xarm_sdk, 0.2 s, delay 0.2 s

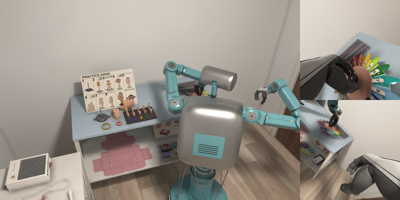R 399 -344 164, -1 0 -100, 86 51 -1, 40, tips 15 20 125, 24 75 125, 7 74 125. L 522 99 91, 1 0 -100, -83 -56 0, 31, tips 15 -23 125, 24 -69 125, 6 -69 125. Base. Camera -1191 83 1221, 79 20 -58, 23 -97 -2
right.set_servo_cartesian([398.8, -344.0, 164.4, -179.6, 0.0, 120.9])
right.set_gripper_position(351)
right.move_thumb(15.3, 19.7, 124.8)
right.move_index(23.7, 74.6, 125.2)
right.move_middle(6.8, 74.2, 124.7)
left.set_servo_cartesian([522.4, 98.6, 90.9, -179.8, -0.3, -56.1])
left.set_gripper_position(277)
left.move_thumb(15.1, -22.6, 124.8)
left.move_index(24.0, -69.1, 125.4)
left.move_middle(6.0, -68.7, 125.4)
base.move(0.0, 0.0, 0.0)

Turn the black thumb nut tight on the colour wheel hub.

right.set_servo_cartesian([399.0, -344.0, 164.6, -179.6, -0.1, 120.9])
right.move_thumb(15.4, 19.4, 124.9)
right.move_index(23.7, 74.3, 125.9)
right.move_middle(6.8, 74.2, 124.8)
left.set_servo_cartesian([521.1, 99.0, 90.6, -179.6, -0.3, -15.1])
left.set_gripper_position(260)
left.move_thumb(15.7, -23.9, 124.6)
left.move_index(24.0, -69.2, 125.4)
left.move_middle(6.0, -68.1, 125.3)
